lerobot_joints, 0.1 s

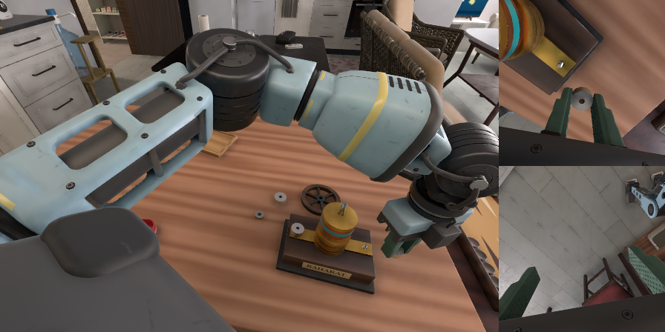R joints 137 35 55 132 63 97 7, 14 -527 1052, 0 0 -100, 0 100 0, 110. L joints 130 7 -107 81 -77 76 123, 527 -11 894, 0 -1 -100, 80 -60 1, 24. Torso joints 381. Base. Head 40 42. Camera 188 53 1290, 57 47 -67, 64 -77 0
{"right_j1.pos": 136.8, "right_j2.pos": 34.6, "right_j3.pos": 55.4, "right_j4.pos": 131.8, "right_j5.pos": 62.9, "right_j6.pos": 97.2, "right_j7.pos": 7.3, "right_grip.pos": 100, "left_j1.pos": 129.7, "left_j2.pos": 7.0, "left_j3.pos": -106.9, "left_j4.pos": 80.7, "left_j5.pos": -76.7, "left_j6.pos": 76.3, "left_j7.pos": 123.4, "left_grip.pos": 22, "t1.pos": 380.8, "forward.pos": 0.0, "left.pos": 0.0, "turn_left.pos": 0.0, "pan.pos": 39.7, "tilt.pos": 42.0}

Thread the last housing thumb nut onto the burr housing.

{"right_j1.pos": 136.8, "right_j2.pos": 34.5, "right_j3.pos": 55.4, "right_j4.pos": 131.8, "right_j5.pos": 62.9, "right_j6.pos": 97.2, "right_j7.pos": 7.3, "right_grip.pos": 100, "left_j1.pos": 132.3, "left_j2.pos": 9.1, "left_j3.pos": -109.1, "left_j4.pos": 83.8, "left_j5.pos": -74.6, "left_j6.pos": 74.7, "left_j7.pos": 144.4, "left_grip.pos": 0, "t1.pos": 380.6, "forward.pos": 0.0, "left.pos": 0.1, "turn_left.pos": 0.0, "pan.pos": 39.6, "tilt.pos": 42.0}
